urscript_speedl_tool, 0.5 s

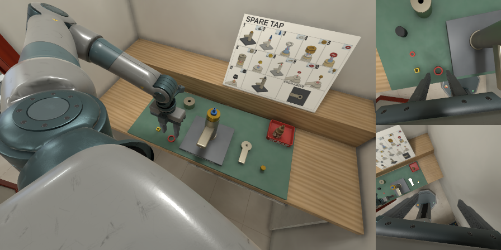R 417 -60 94, 12 99 -7, 54 -12 -83, 128. L -76 648 401, 0 100 0, 89 0 -45, 51. Base. Head 44 56. Camera 716, 0 83 56, 100 0 0

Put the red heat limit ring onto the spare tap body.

speedl(in_tool([0.000, 0.000, 0.000, 0.00, 0.00, 0.00]), a=5) # right
rq_move(0) # right
speedl(in_tool([0.000, -0.001, 0.023, 0.00, 0.01, -0.02]), a=5) # left
rq_move(154) # left
set_base([0.000, 0.000, 0.000])
set_head([0.00, 0.00])
